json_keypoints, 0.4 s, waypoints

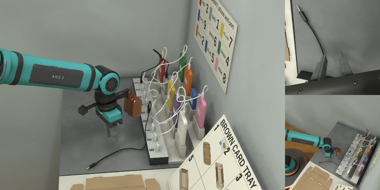R 617 -72 52, 4 -12 -99, 18 98 -11, 28. Base. Camera -73 -940 976, 57 60 -56, 74 -67 3
{"arm": {"points": [612.0, -56.9, 171.2, 613.0, -95.0, 54.9, 621.8, -48.3, 49.5]}, "base": [0.0, 0.0, 0.000]}

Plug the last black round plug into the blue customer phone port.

{"arm": {"points": [580.8, -100.3, 161.0, 533.0, -126.6, 51.5, 532.9, -78.8, 50.5]}}
